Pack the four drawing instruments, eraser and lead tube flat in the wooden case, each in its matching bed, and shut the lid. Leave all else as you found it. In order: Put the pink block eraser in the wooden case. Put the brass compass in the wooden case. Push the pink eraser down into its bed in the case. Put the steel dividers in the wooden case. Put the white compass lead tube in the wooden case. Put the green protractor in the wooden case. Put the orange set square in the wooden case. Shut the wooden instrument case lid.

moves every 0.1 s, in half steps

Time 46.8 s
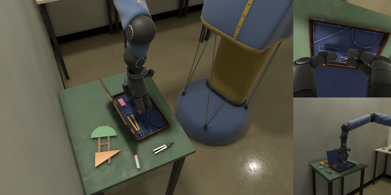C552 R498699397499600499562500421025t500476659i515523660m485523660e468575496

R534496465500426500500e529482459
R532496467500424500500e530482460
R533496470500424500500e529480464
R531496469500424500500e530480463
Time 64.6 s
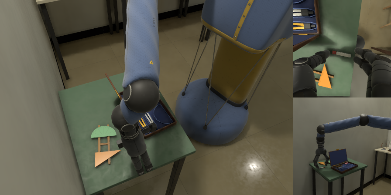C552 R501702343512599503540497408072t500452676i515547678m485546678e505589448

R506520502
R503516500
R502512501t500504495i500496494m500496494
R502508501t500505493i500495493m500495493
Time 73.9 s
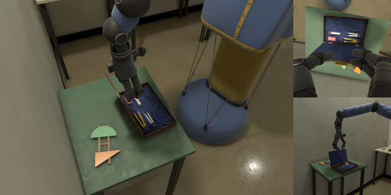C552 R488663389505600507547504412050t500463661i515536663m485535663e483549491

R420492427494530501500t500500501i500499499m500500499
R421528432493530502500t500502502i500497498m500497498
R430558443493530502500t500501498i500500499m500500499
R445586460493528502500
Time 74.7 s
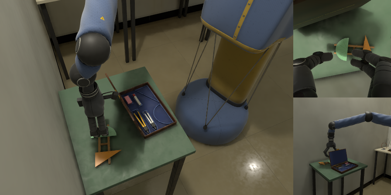C552 R465695371507600499512498401049t500464659i515535661m485535661e480576477

R500580500
R503544503
R503514503
hold
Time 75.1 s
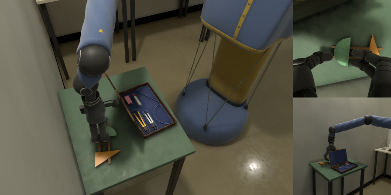C552 R465704371507600498512497401049t500464659i515535661m485535661e477584478

hold
hold
hold
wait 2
R504512501
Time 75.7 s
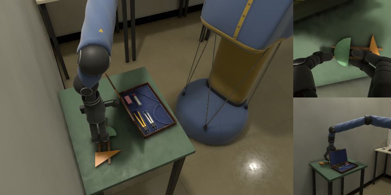C552 R465704371507600498512497401049t500464659i515535661m485535661e477584478

R504526501
R504524501
R503512500
R503502500
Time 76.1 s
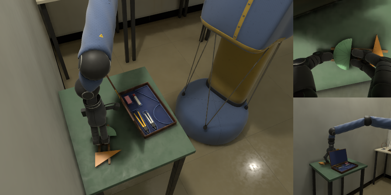C552 R466708371507600498512497401049t500464659i515535661m485534660e476587477

hold
Rm500501501
Rt500504499i500496499m500496500
Rt500505499i500495499m500495500
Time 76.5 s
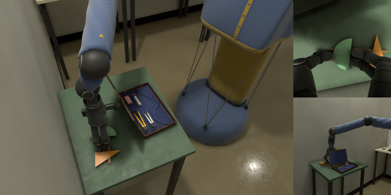C552 R466708371507600498512497401046t500465659i515533660m485534660e476588478

hold
Rt500505500i500495500m500495500
Rt500501500i500499500m500500501
Rt500503499i500498499m500499500
Rt500504498i500497498m500498499
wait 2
R503468497500498500500
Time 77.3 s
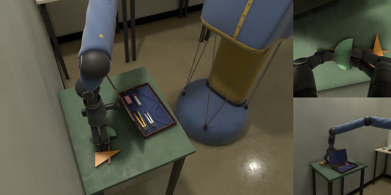C552 R466708372507600498512497401041t500468659i515532660m485532660e476588477

R502432491500494500500m500497500
R504402483500480503500e532440480
R508392481500468503500e543432470
R512388482502458501500e547430474
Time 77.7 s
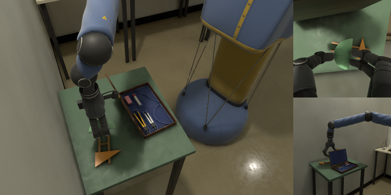C552 R466688368506600498530497405041t500468659i515532660m485532660e481575476

R519394487500452500500e546434476
R526400493500448500500e545432483
R537408499502446501500
R552420512502446501500
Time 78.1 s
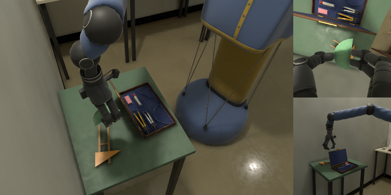C552 R472667367505600501564497423041t500468659i515532660m485531660e490559474

R565434522502444501500
R574452532500442500500
R580470538500442500500
R582490542501442498500e513458519
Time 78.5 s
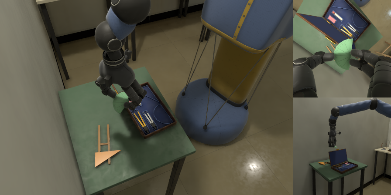C552 R488659374503600502591498458041t500468659i515532660m485531660e493545480

R582506542503442497500e514466514
R581524540503444497500
R578540538501444498500
R569556533501446498500
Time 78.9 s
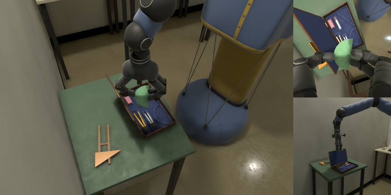C552 R505666383502600505600498500041t500468659i515532660m485531660e495539483

R564568529503448497500
R559578525503450497500e506520474
R555584524501452498500e507524469
R552592525501458498500e501536467
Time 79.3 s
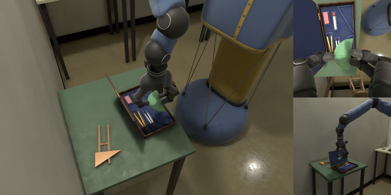C552 R517684388501600507593497536041t500468659i515532660m485531660e497542479

R548596521501466498500e496548463
R536588516500480497500e493550468
R525572513
R515540507
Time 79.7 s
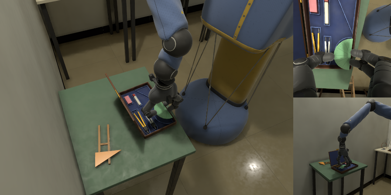C552 R523702392501600508588495548041t500468659i515532660m485531660e496551473

hold
hold
hold
hold
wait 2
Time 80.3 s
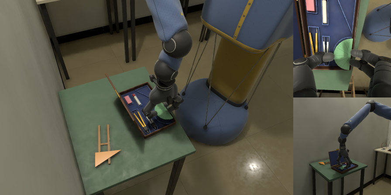C552 R524702392501600507588495547041t500468659i515532660m485531660e495552472

R501504498498500499500
R500510497497500497500
R500512500
R503508500498500499500
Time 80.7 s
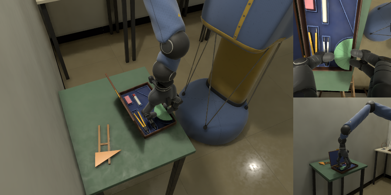C552 R523704391502600506588495547041t500468659i515532660m485531660e494554473

R504504501
R503500500
hold
hold
Ri500497499m500497498
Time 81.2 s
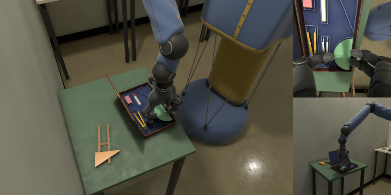C552 R523705391503600506588495547041t500468659i515532660m485531660e493554473

hold
Rt500503499i500498500m500497499
Rt500501500i500499500m500499500
Rt500499500i500501500m500501501
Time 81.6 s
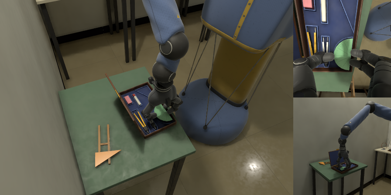C552 R523705391503600506588495547041t500468659i515532660m485532660e493554473

Rt500497500i500502500m500502500
Ri500503500m500503500
Ri500502500m500502500
hold
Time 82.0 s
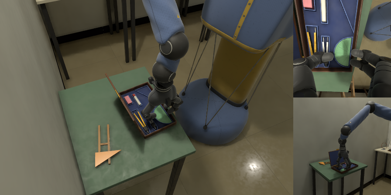C552 R523705391503600506588495547046t500465659i515534660m485534660e493554473

hold
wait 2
R497468495i500499499m500499499
R487436487500498500500t500502500i500497499m500497499
R477414478500484500500t500500501i500499500m500499500e523448513
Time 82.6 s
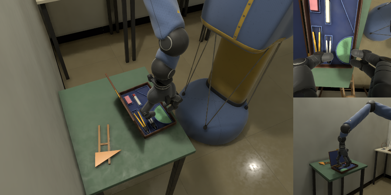C552 R522698390503600505588495548045t500465659i515533660m485533660e494551475

R469408472499470502500t500501500i500498500m500498500e534440509
R465406466497460500500t500501500e524456512
R465410466497454500500i500499500m500499500e515472510
R460418464497452500500e524470502
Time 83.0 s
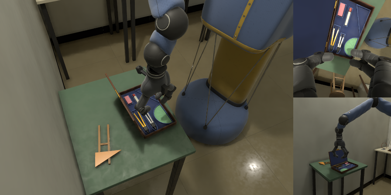C552 R514679383501600504571496571043t500466659i515532660m485532660e499540478

R456424462497450500500e525474495
R455434458499446502500e517492488
R449444455499444502500e508510481
R444460452499446502500e505522475
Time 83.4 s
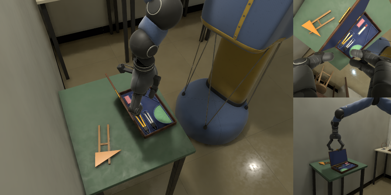C552 R503665375500600503537497593042t500466659i515532660m485531660e503536477

R439476448497444503500e507530467
R438498446497444503500e500548459
R438516446497444503500e496562455
R441536449497444503500e494572454
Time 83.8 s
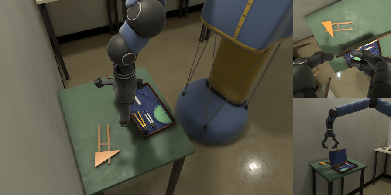C552 R489663363498600502496498600042t500466659i515532660m485531660e503545470

R446548453499444504500e491584454
R451560459498446506500e491584454
R454568462498448506500e494584457
R458574463498450506500e496590458
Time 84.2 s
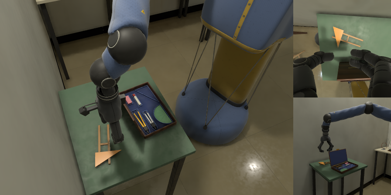C552 R477676354496600500457498590042t500466659i515531660m485531660e502561461

R461582463499454504500e501600454
R461590465499458504500e504602457
R463592467499464504500e510608456
R472584474499480504500e510606462
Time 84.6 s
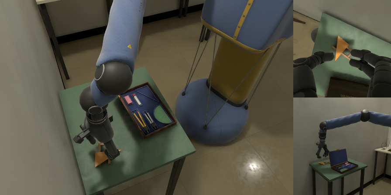C552 R468694346495600499431498572042t500466659i515531660m485531660e502581452

R480568484
R492540491
R501512498
hold
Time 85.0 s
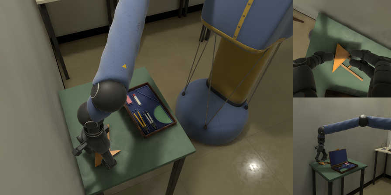C552 R465704343494600498429497571042t500467659i515531660m485531660e504591449

hold
hold
hold
hold
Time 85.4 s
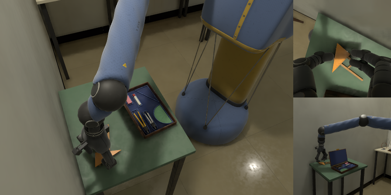C552 R465704343494600498429497571042t500467659i515531660m485531660e503591449

R503500503
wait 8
R504496501
hold
hold
hold
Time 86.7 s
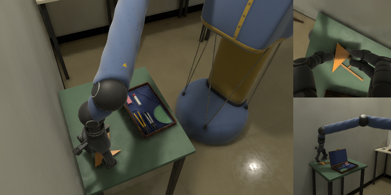C552 R465704343494600498429497571042t500467659i515531660m485531660e503591449

R505510504
R509520505
R509518505
R506508502
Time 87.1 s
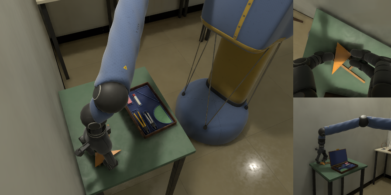C552 R466707344494600498429497571042t500467659i515531660m485531660e502592449

R502506501
R502508501
hold
hold
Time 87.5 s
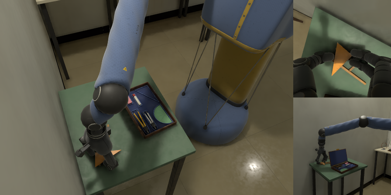C552 R466709344494600498429497571042t500467658i515531660m485531660e502593449

Rt500504500i500496500m500496500
Rt500505500i500495500
Rm500495500
Rt500504500i500495500m500496501
Rt500499500i500495500m500500501
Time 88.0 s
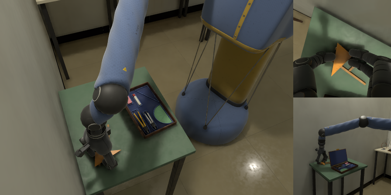C552 R466709344494600498429497571034t500471659i515527660m485528659e502593449

Ri500499499
Rt500501499i500499499m500499500
Rt500502499m500498499
Rt500504499i500498500m500497500
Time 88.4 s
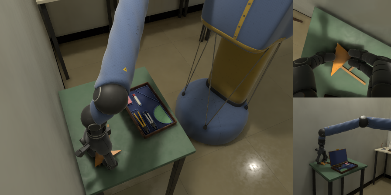C552 R466709344494600498429497571033t500471658i515526659m485528659e502593449

Rt500503499
hold
hold
R507468495
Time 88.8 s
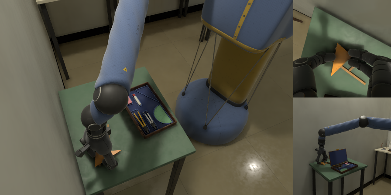C552 R466709344494600498429497571033t500471658i515525660m485528660e503593449

R509432489500504500500
R514398486500512500500t500503499i500497499m500496499
R523384485500518500500
R536380488500524500500
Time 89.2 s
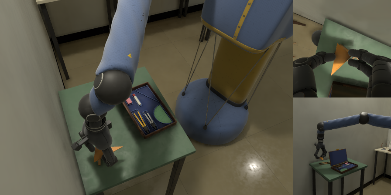C552 R469690341493600498435497576033t500471658i515525660m485527660e507583448

R551390498501528498500
R569408513503530497500
R584424530501532498500e502430523
R593446548501534498500e491420539
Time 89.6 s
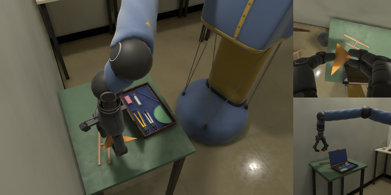C552 R482670343494600499453498588032t500471658i515525660m485527660e508568452

R597464559503534497500e490426544
R595484567503534497500e481446542
R592498573504536498500e472466544
R586512581503538497500e470472543
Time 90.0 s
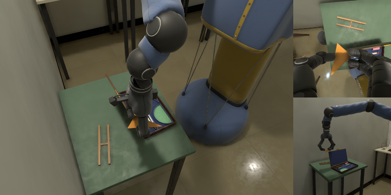C552 R502665357494600501478497597032t500471658i515525660m485527660e503554463

R580522586503538497500e466484542
R570530591504536498500e454504543
R562536595503534497500e447518542
R550544600503534497500e442528546
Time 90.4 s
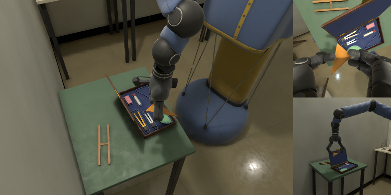C552 R517671376495600503505497600032t500471658i515525660m485527660e494551474

R536548604504534498500
R517552605504532498500
R501556607504528498500
R482560607503526500500
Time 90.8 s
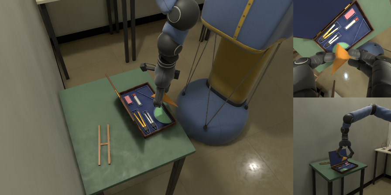C552 R521682398496600505528496596032t500471658i515525660m485527660e481558486

R467560603503524500500t500503500m500496498e440538567
R454560597503516500500
R449560590503508500500
R454558571
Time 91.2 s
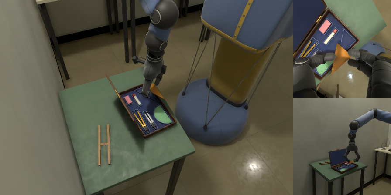C552 R512695419497600506540496592032t500471659i515525660m485527660e469566502

R467550550
R483526524
R496506507
hold
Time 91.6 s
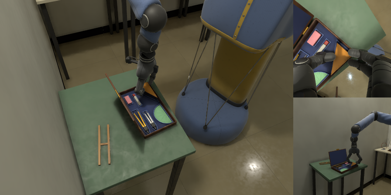C552 R507702426497600507540495591032t500471659i515525660m485527660e464570507

R503498500
hold
hold
hold
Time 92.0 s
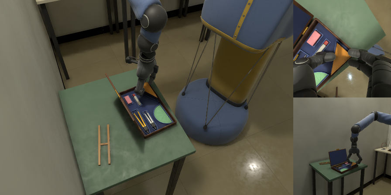C552 R507703426497600507540495591032t500471659i515525660m485527660e464570507

R501498498
hold
hold
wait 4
R500500500497498497500
